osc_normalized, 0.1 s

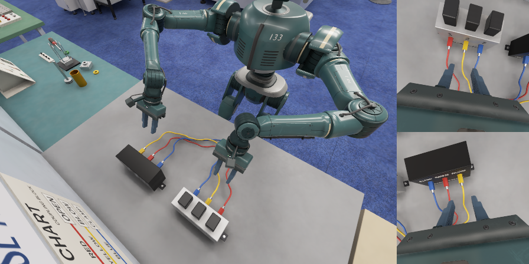R 608 -183 144, 42 0 -91, 2 -100 2, 40. L 592 171 144, 43 1 -90, 2 -100 0, 40. Base. Camera 805 258 735, -42 -37 -83, -63 78 -3

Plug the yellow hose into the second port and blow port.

[-0.063, -0.006, 0.057, 0.000, 0.000, 0.000, 0.27, -0.065, -0.002, 0.057, 0.000, 0.000, 0.000, 0.27, 0.000, 0.000, 0.000]
